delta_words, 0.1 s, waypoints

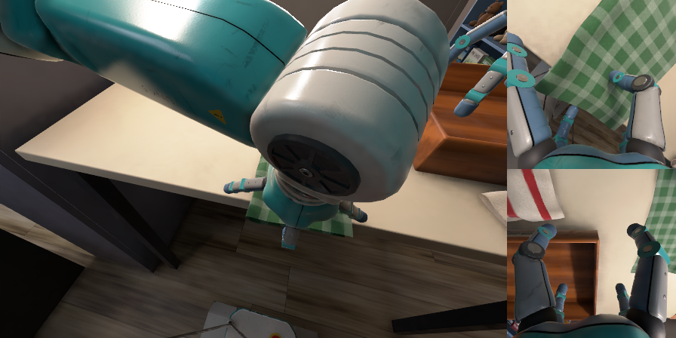R 301 125 238, 1 100 -1, -51 1 86, 120, tips 0 -66 123, 67 0 123, 0 67 123, -67 0 123. L 58 255 155, 7 94 33, 23 -33 91, 66, tips 0 40 123, 96 0 108, 0 -39 123, -92 0 112. Base. Head 14 49. Camera 267, 0 75 66, 100 0 0

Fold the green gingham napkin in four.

R left 1 near 1 tipaway 0 close 1t500500500i499500500m500500499r500500500 L down 7 close 1t500500500i500500500m500500500r497500497 B500500499 E499500
